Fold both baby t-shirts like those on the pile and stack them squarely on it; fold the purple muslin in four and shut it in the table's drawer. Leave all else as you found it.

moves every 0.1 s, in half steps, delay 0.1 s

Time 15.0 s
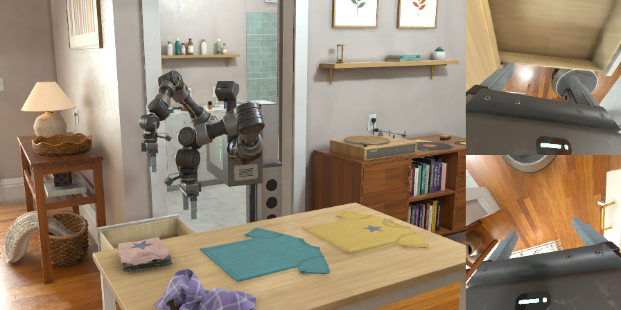C512 R402635809500600500533500406110e421538869 L454654703500600500467500594110e512562702

hold
R500498500 L500498500
R500490500e500490500 L500490500e500490500
R500480500e500480500 L500480500e500480500
R500468500e500468500 L501468502e500468500
R501460502e500460500 L501460502e500460500
R501450502e501452502 L500450500e501454502
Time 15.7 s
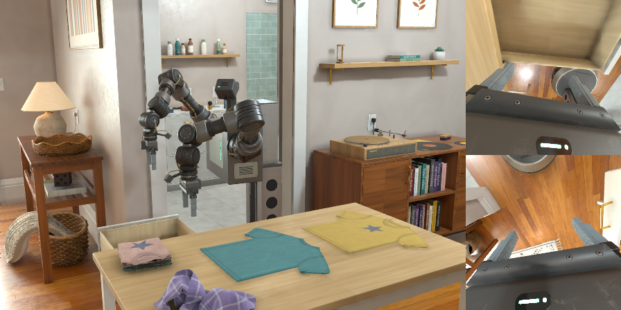C512 R402631809500600500533500406110e421535869 L454651703500600500467500594110e512559702

R501444502e504450502 L500444500e502450503
R500446500e504452502 L500446500e502450503
R500450500e501454502 L501450502e501452502
R500456500e500456500 L501454502e500456500
R500458500e499456498 L500458500e499458498
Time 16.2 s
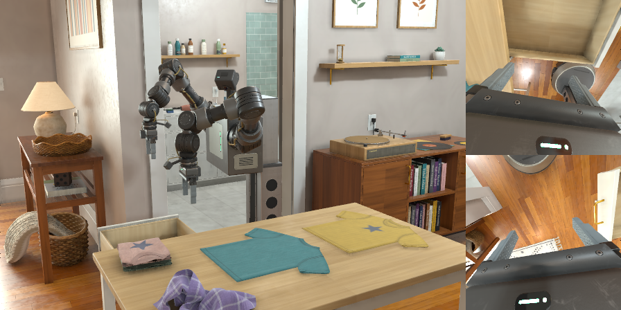C512 R402618809500600500533500406110e422523870 L454638703500600500467500594110e513547703

R500458500e499456498 L500456500e499456498
R500454500e500454500 L500454500e500454500
R500454500e500454500 L498454501e500454500
R499454503e500454500 L498454501e500454500
R499456503e498454501 L500456500e500454500
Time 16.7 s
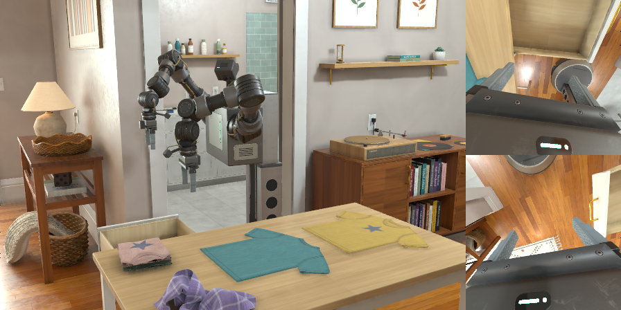C512 R402607809500600500533500406110e422511869 L454627703500600500467500594110e513536703

R500454500e500454500 L500454500e500454500
R500452500e500454500 L501452502e500454500
R500454500e500454500 L501454502e500454500
R500454500e500454500 L501454502e500454500
R500454500e500454500 L500454500e500454500
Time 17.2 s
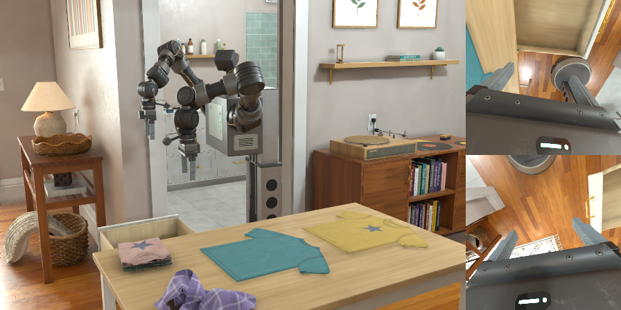C512 R402596809500600500533500406110e422500870 L454616703500600500467500594110e513525703

R500454500e500454500 L500454500e500454500
R501456502e498454501 L500456500e500456500
R501456502e500454500 L500454500e500456500
R500456500e500456500 L500456500e500456500
R500456500e500456500 L500456500e500456500
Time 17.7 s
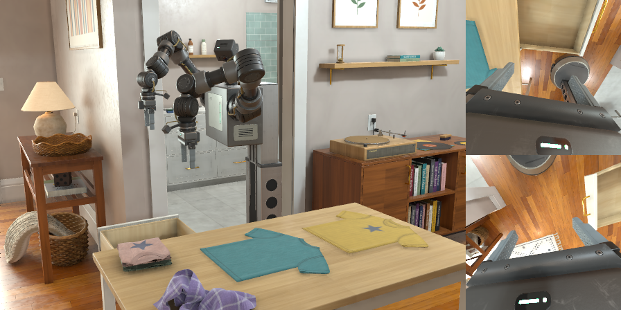C512 R402585809500600500533500406110e422489870 L454604703500600500467500594110e513513703

R500456500e500456500 L500456500e500456500
R500458500e498456501 L500456500e500456500
R500462500e496458498 L501462502e499458498
R501472502e493464497 L501472502e498466497
R501482502e496476498 L500484500e498478497
